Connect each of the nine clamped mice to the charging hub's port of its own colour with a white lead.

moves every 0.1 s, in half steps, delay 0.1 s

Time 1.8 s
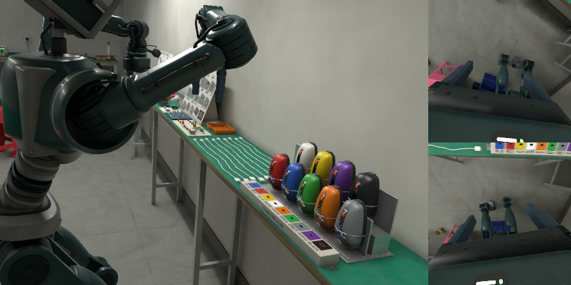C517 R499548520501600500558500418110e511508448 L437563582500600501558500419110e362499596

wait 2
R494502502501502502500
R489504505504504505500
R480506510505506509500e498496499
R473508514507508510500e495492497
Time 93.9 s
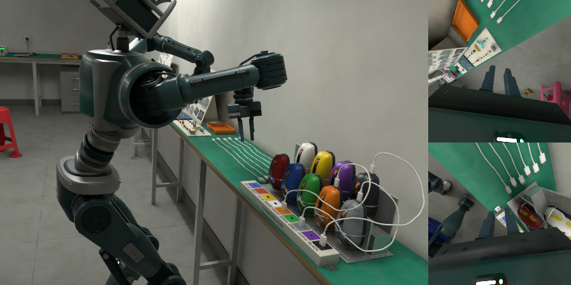C517 R536591568518598492598481496023e538526502 L485579664489584552449540424021e429518672

R522536510463484503500 L543560525502524527500
R522534512466484504500 L543560525502524527500
R522534512466482504500 L543560525504526528500
R522534512465484502500 L542558523504526526500
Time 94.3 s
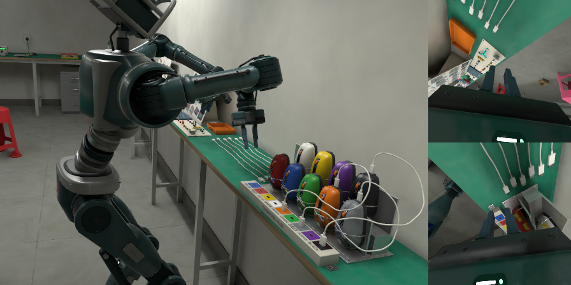C517 R541600571518592466598486514023e538529518 L495594670481580557427527437021e441523669

R522534512465484502500 L542560523504524526500
R522536510467484501500 L538560524501524525500
R518540505470484503500e481532562 L532562524502522522500e545534474
R516542499473488502500 L521558523502518520500e535536479
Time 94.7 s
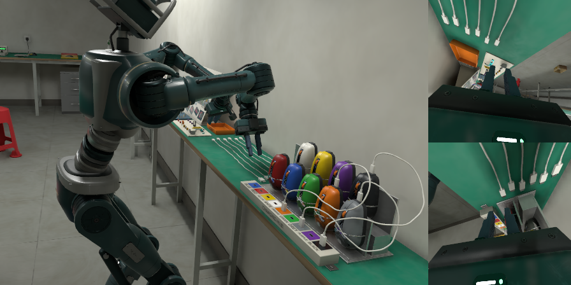C517 R546607573522582446596493528023e535536533 L503606675476575562413512452021e453532664

R512542492480490502500 L512552519502514514500e519542492
R509542489485492500500 L503548518501512510500e507544502
R505532490492494500500 L500534513502508506500e501532504
R504522493494498500500 L498522507501504504500
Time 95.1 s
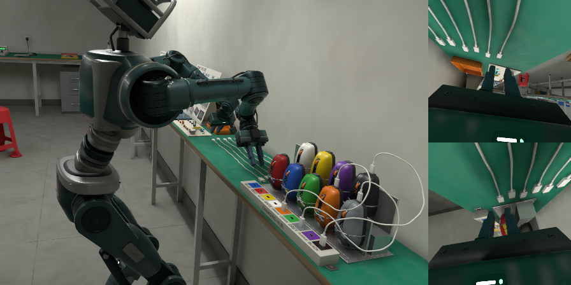C517 R548616572525572436593499536023e532543541 L506618679474571565408501461021e458540662

R503512495 L499510502
hold
hold
hold
hold
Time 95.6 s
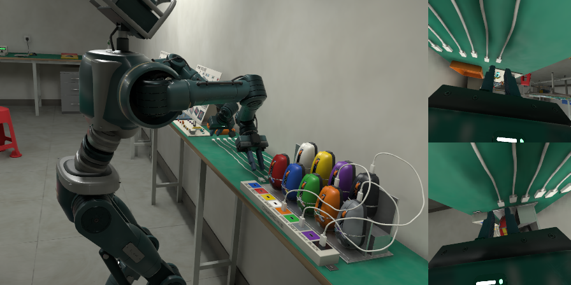C517 R549619571526571434593500536023e531545542 L506621680474570566407500463021e458543662

R503504497 L499504504
R506506492 L498508509
R508512485 L498514513500502500500
R509518483 L498518515
R510520485502502499500 L498520515
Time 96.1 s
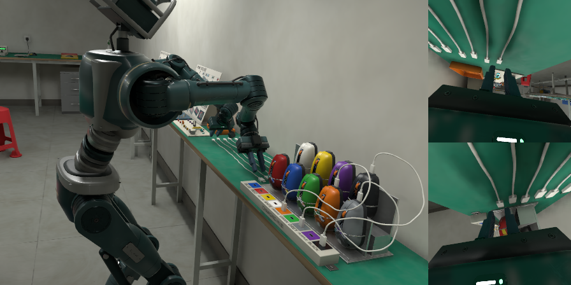C517 R550620570526571434593500537023e532545541 L506622681474571566407500464021e458543662

R507520488 L499520511e493522506
R504518493 L500518506e493522506
R503516495 L499516504e495516506
R501512498 L501512502e496508501
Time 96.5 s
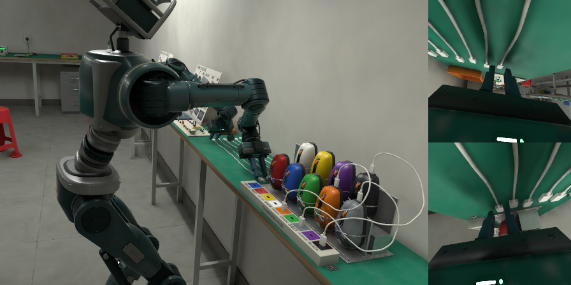C517 R552625567525571434593500536023e533548539 L505626684474571566407500464021e457547663

R499510498 L498510501e496508501
hold
hold
hold
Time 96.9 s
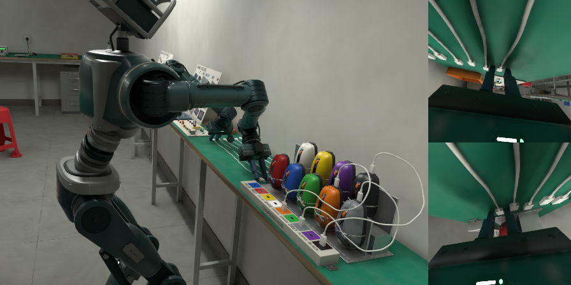C517 R552626567526571434593499536023e533548539 L505628684475570566407500464021e457549663

R500504500501500502477 L500504500498500501479
hold
hold
hold
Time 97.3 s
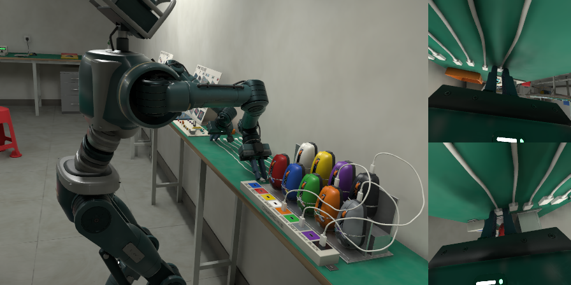C517 R552626567526571435593499536015e533548539 L505628684474571566407500464012e457549663

hold
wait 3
R498496499 L502496501
R496488501 L502488499499500498500
R495472504502502499500 L500470494501498496500
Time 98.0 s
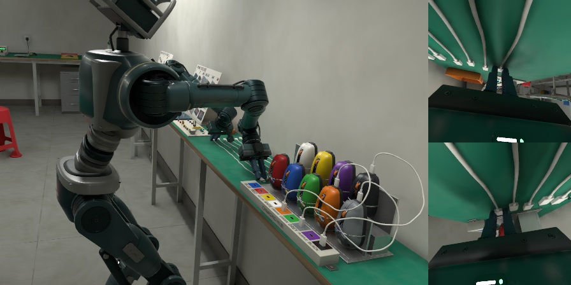C517 R552626567525571435593500536015e533548539 L505628684474571566407499464011e457549663

R493458504506504498500 L498456488500496494500
R492446502512506498500 L498446480499492490500
R489442499516508499500e510446464 L500440471498488488500
R485442492522512498500 L501436460497482482500
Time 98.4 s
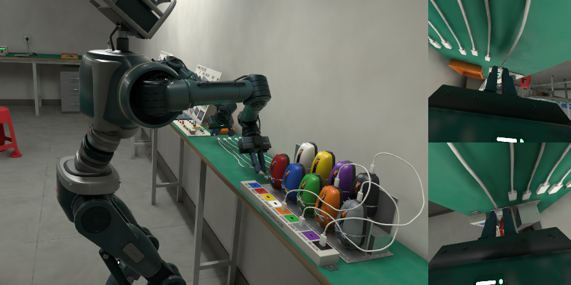C517 R550618567524574437594498534015e534543536 L505620682476572565408504461011e454544665

R484442488528514496500 L500436452496478478500
R485442484532516497500 L501436446496476474500
R486442481534516496500 L503436441496474472500e495462497
R484444482534516496500 L503436441496472472500e493466498
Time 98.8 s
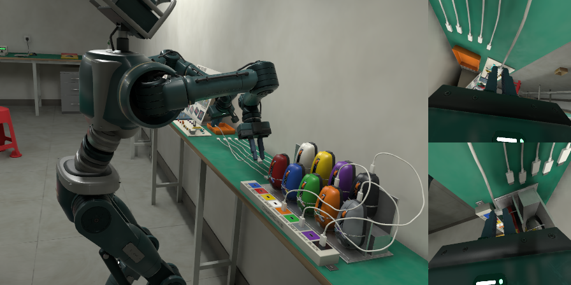C517 R548607566522583448596491526015e537532523 L505608674478576561414515450011e452538666

R484444482534516496500 L503436441496474472500e493470498
R485442484534518496500 L502438443496474472500e498466492
R487442483534518496500 L504436444496474472500e498450486
R489444484535516498500 L506438442496474472500e501452483
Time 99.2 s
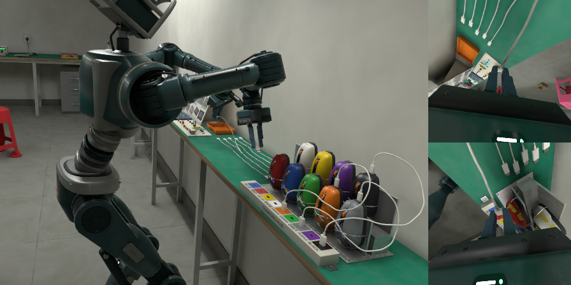C517 R544594562519594471598482509015e538525505 L506593660485582555432532433011e451530665

R491450484535516498500 L508444443496474472500e502450479
R494456487534516496500 L513452444496474472500e505454475
R497462488534516496500 L518456447496474472500e508464477
R501466489534516496500 L520462448496474472500e510476478
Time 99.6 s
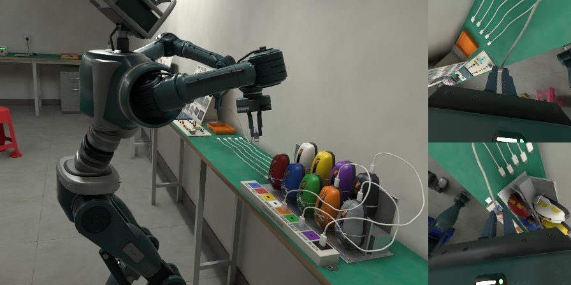C517 R542583558519598493598480493015e535522488 L508581649492586551454542422011e451520661

R503470489534516496500 L523466449496474472500
R505470488534516496500 L523466449498474471500
R505468490536516495500 L523464449498474471500
R505468490536516495500 L523466449496474472500
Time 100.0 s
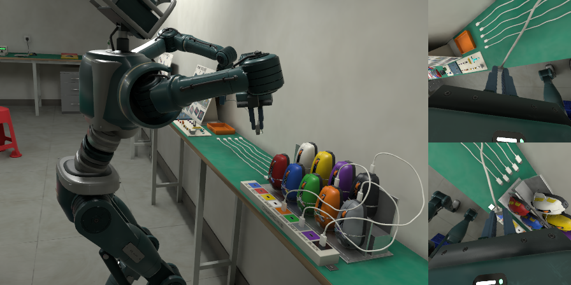C517 R542576556523596516595481477015e531525473 L513573638501588548479547414011e453515657

R503468491534516496500 L523466449496474472500
R503472491530514497500 L520470454496478474500
R504476493527512498500 L516474462498482478500
R503482495520510498500 L513482473497486484500
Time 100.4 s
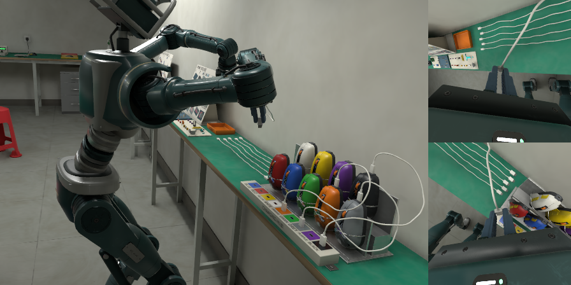C517 R543569554528589536592486462015e525530460 L518566628510588547504547412011e456512652

R501488496512506498500 L509486483499490490500
R501494498506502498500 L504494493
L501498498499500498500
R500500500500500500500
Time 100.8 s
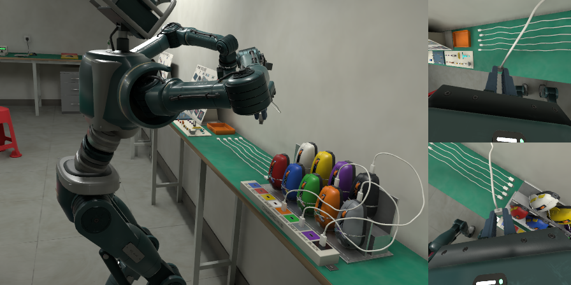C517 R544567553531585544589490456015e522533455 L520563624513587547514545412011e458511649

hold
hold
hold
hold
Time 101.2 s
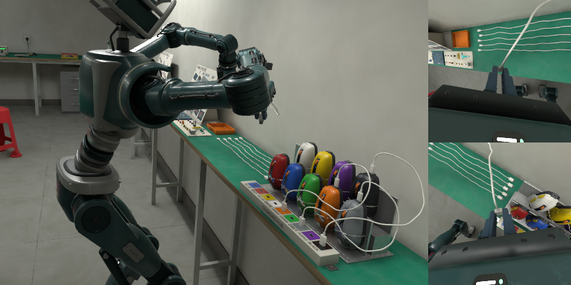C517 R544567553531585544589490456015e522533455 L520563623514587547514545412011e457511649

B500498497
B501494490
B502489480
B502483469
B502477458
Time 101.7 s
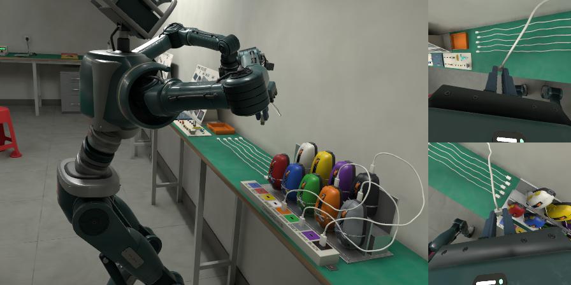C517 R545567548532585543588490454015e521533451 L523563619515587546512545411011e462511647

B503472449
B503468442
B503466437
R500500500 B503464434
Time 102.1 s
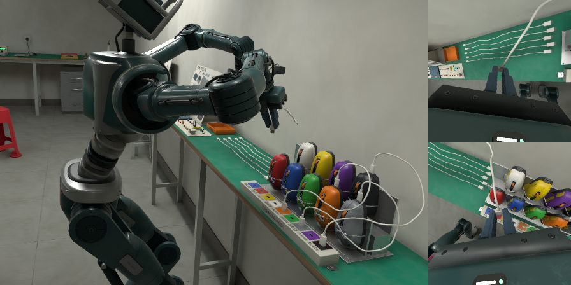C517 R550567522538585538581490442015e512533429 L538563596521587544499545411011e481511631

B503463432
B503462432
B503463433
B503466437
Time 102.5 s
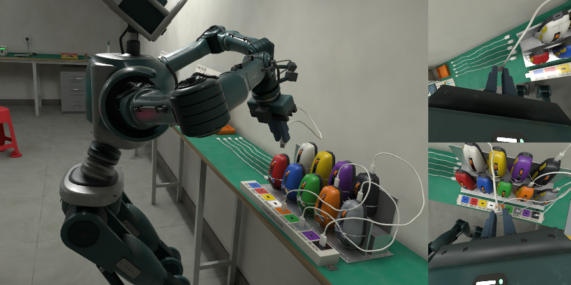C517 R551567485544585530568490428015e496533401 L554563560529587539482545413011e505511606

B503469443
B503473449
B503477458
B502482468
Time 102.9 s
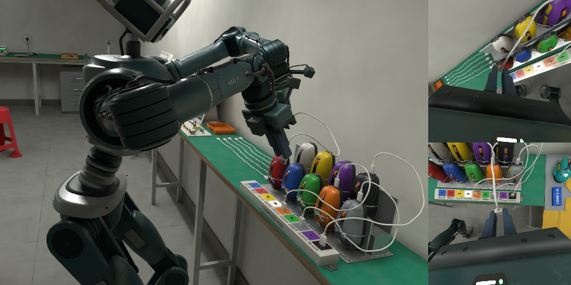C517 R546567453549584522555490417015e478533380 L561563527536587534468545417011e520511580

B501489479
B500495489
hold
hold
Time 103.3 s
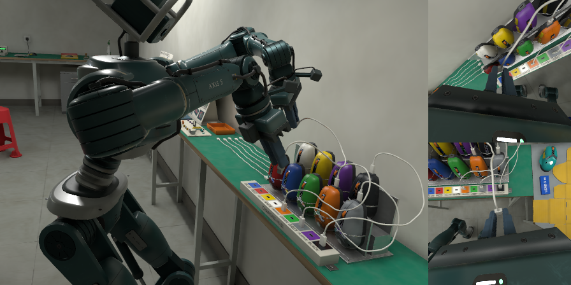C517 R542567441550584519549490414015e469533373 L562563512538587531462545419011e526511569

hold
hold
hold
hold
R501502498 L505500496498498499500
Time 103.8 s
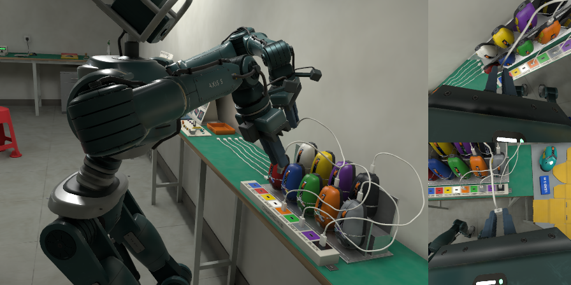C517 R542567441550585519549490414015e469533373 L562563513538587531462545419011e525511569

R505506494502502499500 L510500493496494495500
R510510491503502497500 L521502487491488490500
R512514486503502497500 L529504485488486487500
R516516483505504496500 L538504480485482484500
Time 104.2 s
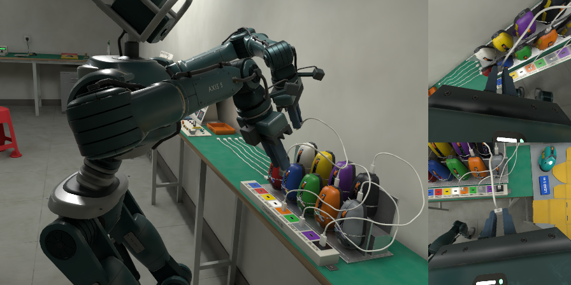C517 R543568440551584519548490413015e469534373 L565563512540587530467544416011e526511568

R520518482507504494500 L541502477484478480500
R521522479507504494500 L545502474481476479500
R520522477505504494500 L543502475481476479500
R521520479505504494500 L545502474481478479500
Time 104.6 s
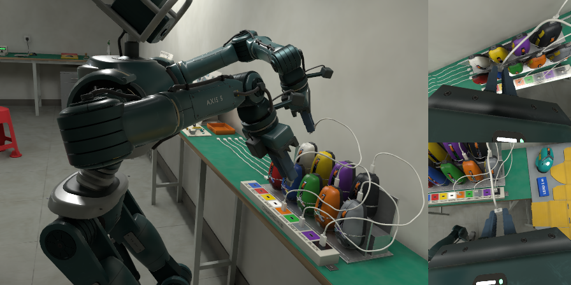C517 R548572436555581521546492411015e466537371 L574564507548584526489535407011e527513565

R520518482507504494500 L545504474484478480500
R519520480507504496500 L545504476482478480500e502504472
R519520480507504496500 L543502477481476479500e502506472
R519520480505504494500 L543500477481476479500e504510472
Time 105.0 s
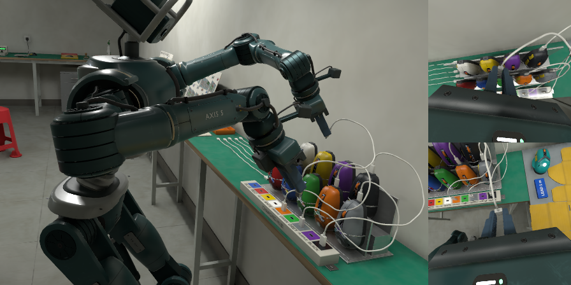C517 R552576431558578523543495410015e464540370 L583565502555580525509524403011e528515560

R521520479505504494500 L543504477482478480500
R521520479507504494500 L545514482484478480500
R521522479507504494500 L543522489484480480500
R519520480505504494500 L536532495487484483500
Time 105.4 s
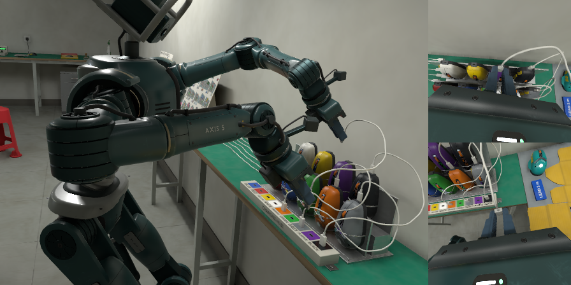C517 R556580427562575525540497409015e462542370 L592567498562574525528509404011e529518554

R519520480505506494500 L530536502488486489500
R518516482505504496500 L520536503494492493500
R516514483505504496500 L511530503496496495500
R511510488 L507522502
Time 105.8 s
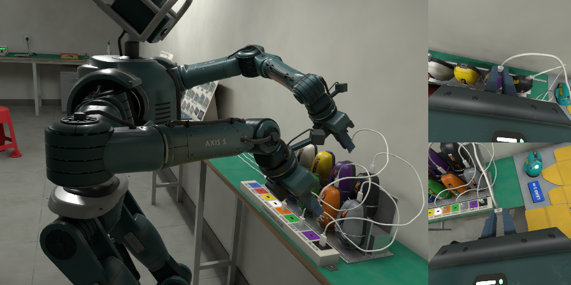C517 R560584423565572525537499407015e461544370 L598574498566571526536501407011e531523552

R506508492501502498500 L502512501
R503504497 L500506500
R502502499502500499500 L500502500
hold
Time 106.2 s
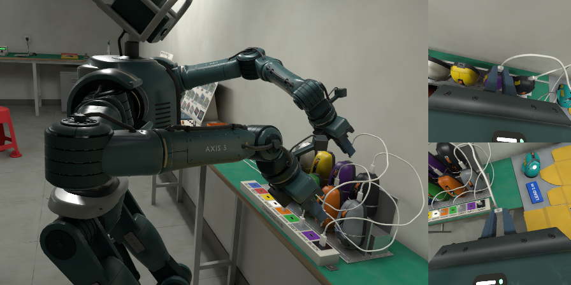C517 R561586422566571525536500407015e461544370 L598577498566570526536500407011e532525552

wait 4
R498498501
hold
hold
hold
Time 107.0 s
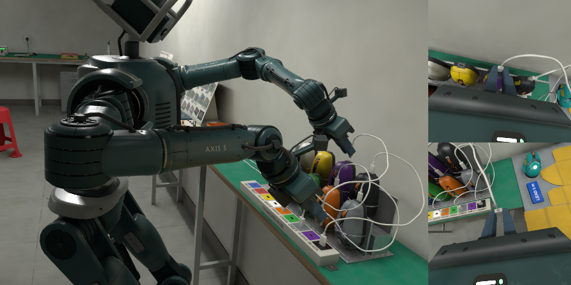C517 R561586422566571526537500407015e461544370 L598577498566570526536500407011e532525552

L500502500
L498504501501500502500
L498508501
L498510501
L498512501e499498498
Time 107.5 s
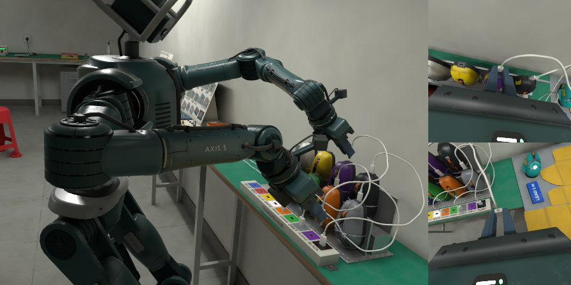C517 R561585422566571526537500407015e461544370 L598578498566571526537500407011e532526552

L498514501
L499514498
L498520499
L498522499
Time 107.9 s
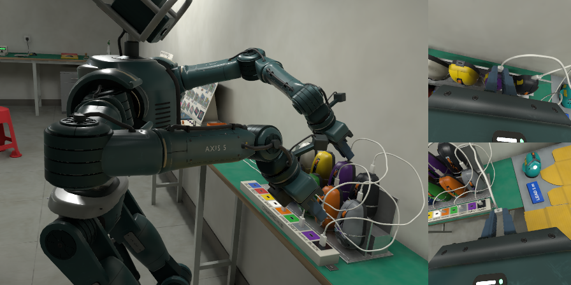C517 R561585422566571526537500407015e461544370 L598580498566570526537500407011e532526552

L498526499
L498526499
R502502501 L498526499
L498514501
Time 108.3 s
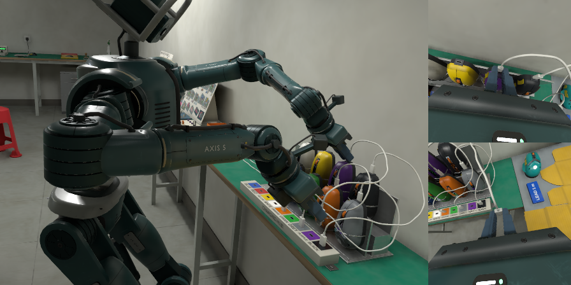C517 R561585422566571526537500407015e461544370 L598581498567569526537500407011e532527551

L498508501
L500502500
L500498500
L500496500
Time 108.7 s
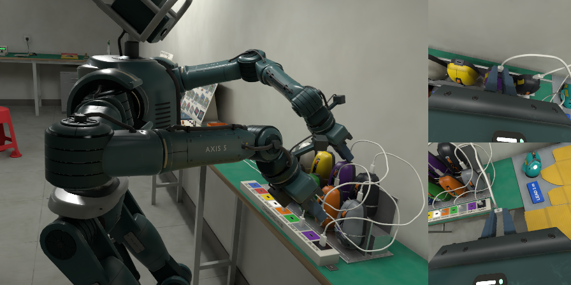C517 R561586422566571526537500407015e461544370 L598581498566570526536500407011e532527552

hold
hold
L500496500500500500515
hold
hold
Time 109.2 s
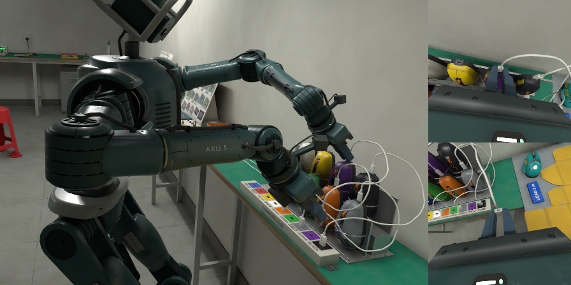C517 R561586422566571526537500407015e461544370 L598581498565571526536500407011e532527552

hold
hold
hold
L496498499
L491492497
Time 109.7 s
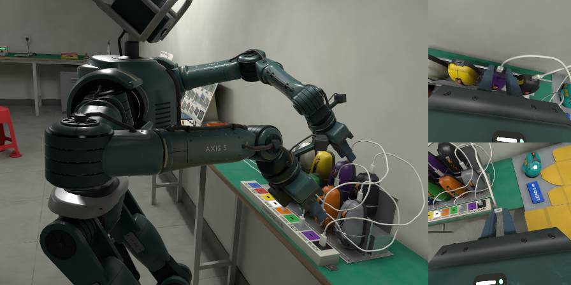C517 R561586422566571526537500407015e461544370 L598580498565571526536500407026e532527552

L484484494
L475474493
R500502506 L465468500502502501500
R501508516 L458470513506506507500e490468524
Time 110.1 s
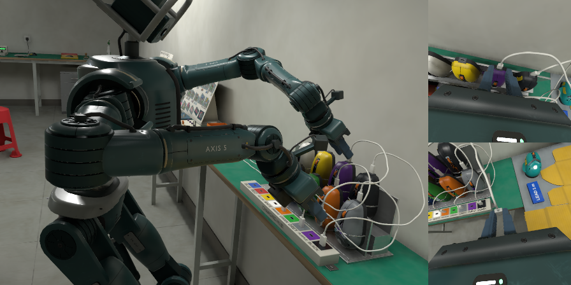C517 R561586422566571526537500407015e461544370 L595577497566571526536500407026e532525552

R500516534 L452476535509510510500e490466545
R500522550 L453484558513516515500e491470567
R501528566 L449490576516520518500e488476585
R502534577 L450496586516522520500e483480591
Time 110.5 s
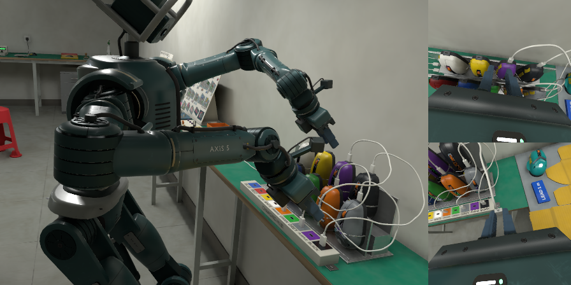C517 R561588427566571526537500407015e465544370 L587572501564573525531506405026e530518561

R501538581e566496520 L450498592517522522500e479484596
R501536581 L451498594519524521500e474488595
R505536580 L448498593519524521500e470492590
R512536574 L448500593519524521500e466496587
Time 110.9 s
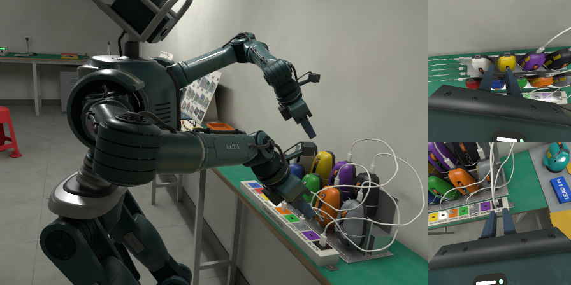C517 R562595443566571526537500407015e478544374 L576571519557578524513520403026e525515580

R521536563499500498500 L451500594519522521500e461500587
R530536552 L451500594519522521500e456504584
R533536540 L451498594519524521500e450508584
R531534528 L450498592519524521500e447512581
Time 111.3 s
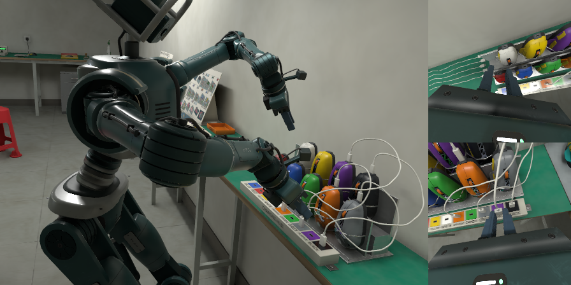C517 R566604458566571526537500407015e492546382 L564570541549583526490535407026e517514598

R524532518 L453498587516522520500e446516572
R513528509 L458498577516520518500
R505522503 L466498562513516515500
R502514501 L478498544509510510500
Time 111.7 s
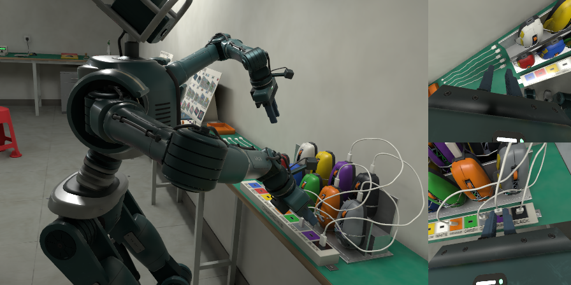C517 R571610463566571526537500407015e498550387 L555570558542586528470542415026e506518613

R502506499 L487500525506506505500
R502502499 L495500510
L499500502501500502500
hold
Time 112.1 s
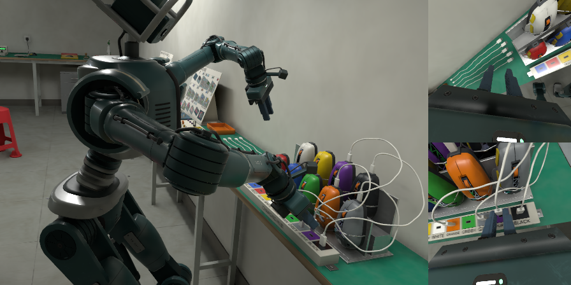C517 R571612463566570526537500407015e499551387 L551569565539587530463545418026e502520618

hold
R498502501500502500500
R498504501
R498506501
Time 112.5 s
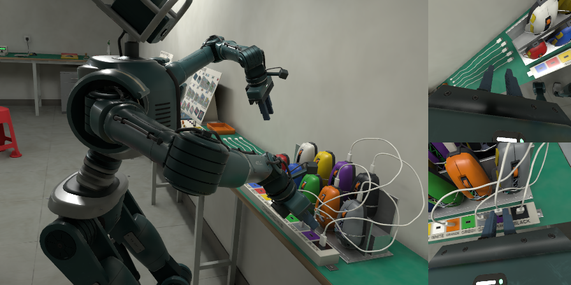C517 R571612463566571526537500407015e499551387 L551569565539587530463544418026e502520618

R498508499500502500500
R498512499
R498514501
R500516500
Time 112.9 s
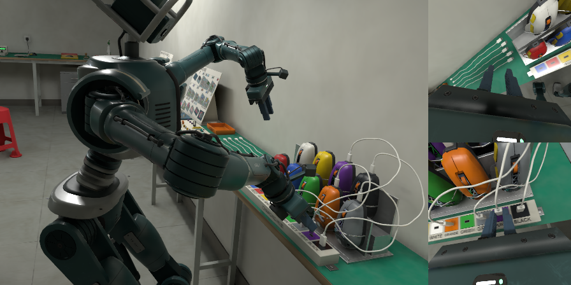C517 R571614463566571525535500406015e499553387 L551569565539587530463544418026e502520618

R500518500
R498522499
R498526499
R498526499
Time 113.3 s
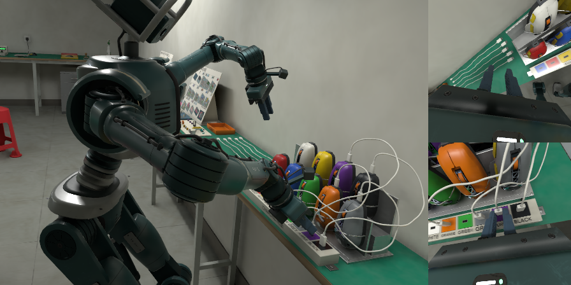C517 R571616463567570525535499406015e499555387 L551569565539587530463544418026e502520618

R498526499
R498514501
R498508501
R498502501
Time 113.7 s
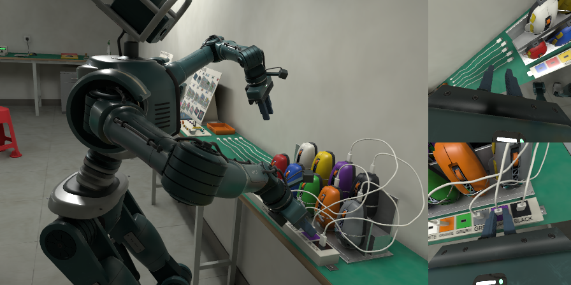C517 R571617463568569525535500406015e499556387 L551569565539587530463544418026e502520618

R498498501
R500496500
hold
hold
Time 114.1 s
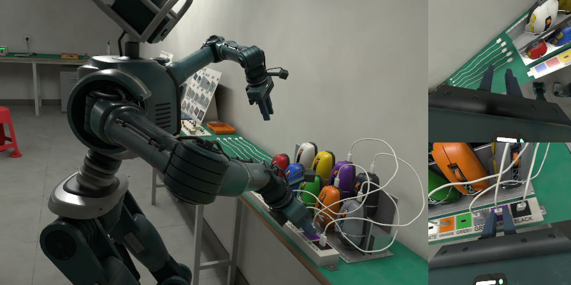C517 R571617463566571525535500406015e499555388 L551569565539587530463544418026e502520618

R498496501500500500513
hold
hold
hold
